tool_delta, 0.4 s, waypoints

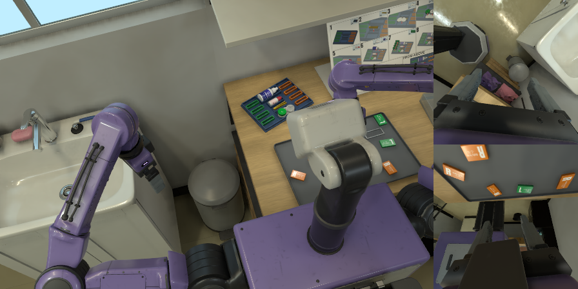R 250 889 557, 2 79 -61, 96 15 22, 59. L -284 746 440, 0 100 1, -69 0 72, 93. Base. Camera 1827, -12 82 56, 99 14 0

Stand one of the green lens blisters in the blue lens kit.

R521564569504462527504 L500500500 B500500500
